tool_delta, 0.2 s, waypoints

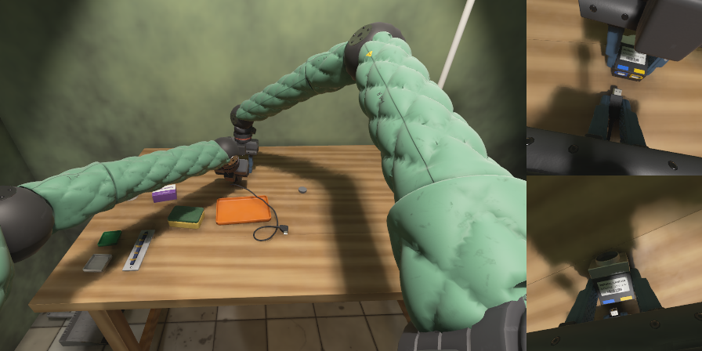R -76 543 884, -1 100 -8, 99 0 -15, 44. L -98 541 818, 9 82 57, 99 1 -16, 15. Camera 1321, 0 54 84, 100 0 0

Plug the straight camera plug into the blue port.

R500500500500500500486 L507500505499501500485
